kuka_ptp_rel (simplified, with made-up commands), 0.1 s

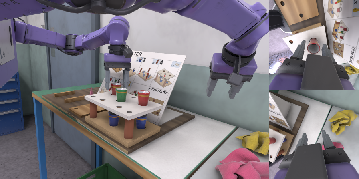R joints 105 43 64 59 -28 -68 -31, 697 -288 186, 34 45 -83, 80 -60 0, 52. L joints 77 17 106 94 32 129 -69, 470 -4 147, 0 0 -100, 99 -11 0, 60. Torso joints 749. Base. Camera 246 -637 307, 42 87 -25, 91 -42 6

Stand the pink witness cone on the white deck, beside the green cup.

L: PTP_REL {A1 0.60, A2 -0.08, A3 0.10, A4 -0.12, A5 0.29, A6 0.43, A7 -0.21}
